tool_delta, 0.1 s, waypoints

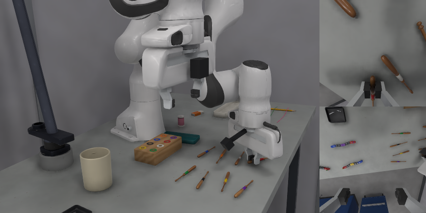R 41 169 673, 0 100 0, 64 0 77, 80. L 258 428 916, 1 100 0, -41 1 91, 8. Camera 1296, -1 27 96, 100 4 0

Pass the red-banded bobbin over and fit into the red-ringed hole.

R485533497485513496500 L504499456515494536492
